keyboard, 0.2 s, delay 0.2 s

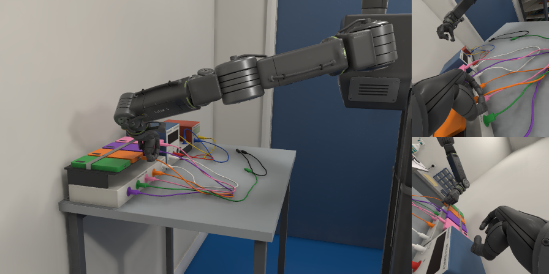R -106 226 1390, -47 77 -43, -38 -61 -69, 7, tips 15 26 90, 15 53 92, 6 36 62, -9 34 55, -18 33 50. L -145 335 1076, 6 99 10, -18 11 -98, 0, tips 14 -32 90, 16 -45 92, 6 -36 57, -8 -35 50, -18 -34 46. Base. Camera 1255, 0 24 97, 100 -1 0

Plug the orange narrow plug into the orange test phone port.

L> a2
